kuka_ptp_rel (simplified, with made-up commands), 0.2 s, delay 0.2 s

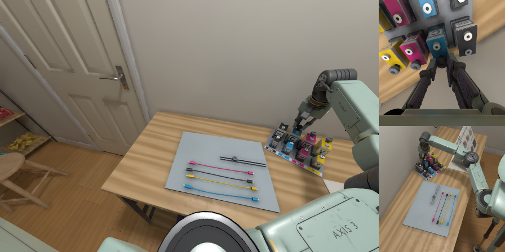R joints 61 102 -85 65 -92 88 -139, 834 -336 113, 22 -16 -96, 60 80 0, 20. Torso joints 588. Base. Head 19 43. Camera 234 27 523, 69 24 -68, 33 -95 0

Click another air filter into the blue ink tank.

GRIP(10.4)
